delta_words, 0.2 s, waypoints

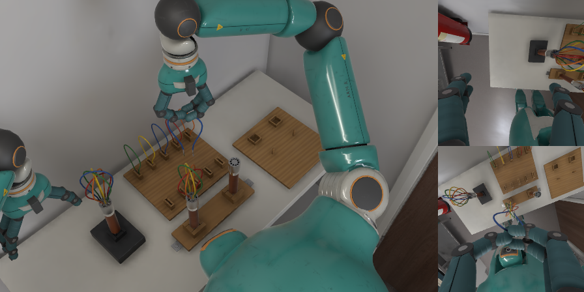R -65 692 596, 0 100 -3, 91 1 42, 0, tips 0 -7 129, 12 4 130, -12 3 130. L -338 803 421, -2 100 0, 70 1 72, 126, tips 0 75 145, 12 -74 147, -12 -74 147. Base. Camera 1155, 0 80 60, 100 0 0

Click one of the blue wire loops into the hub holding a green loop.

R right 4 down 4 near 12 ccw 6t500503498i500498499m500499499 L right 0 B500500500
